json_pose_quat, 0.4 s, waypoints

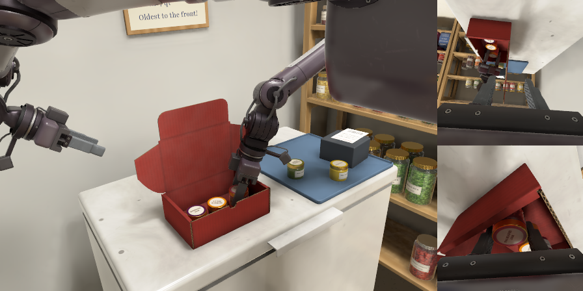R 464 36 894, 18 29 -94, -85 52 0, 51. L 551 342 1096, -1 -81 -59, 100 0 -2, 50. Base. Camera -151 459 1363, 78 -48 -40, -55 -84 -6
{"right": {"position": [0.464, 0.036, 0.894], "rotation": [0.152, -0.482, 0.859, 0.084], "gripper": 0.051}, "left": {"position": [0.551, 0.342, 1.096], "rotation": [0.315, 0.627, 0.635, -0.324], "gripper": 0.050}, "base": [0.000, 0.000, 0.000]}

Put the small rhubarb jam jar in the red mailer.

{"right": {"position": [0.464, 0.036, 0.883], "gripper": 0.066}, "left": {"position": [0.550, 0.342, 1.096]}}
